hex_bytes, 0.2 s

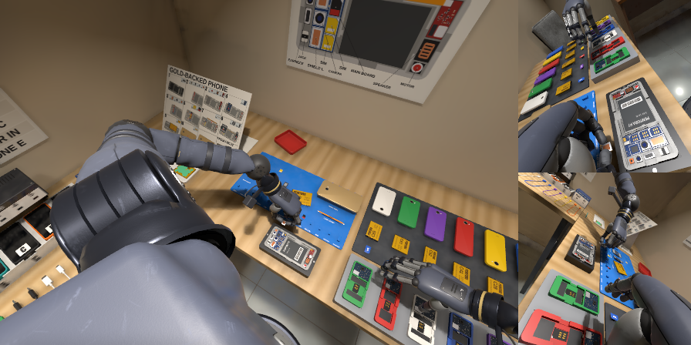R 361 626 128, -19 97 18, -70 -26 67, 96, tips 15 -12 123, 21 106 124, 4 106 125, -13 107 122, -28 104 102. L 82 666 330, -3 99 -11, -93 1 36, 1, tips 17 -34 106, 18 -57 108, 7 -43 70, -10 -41 62, -21 -40 56. Base. Head 51 51. Camera 716, 0 78 63, 100 0 0

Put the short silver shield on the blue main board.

8008008008008008000008008008008008008008008008008008008008008008008E182B8CE7E480891EFFF800800800800800800800800800800800800800800800800800800800800
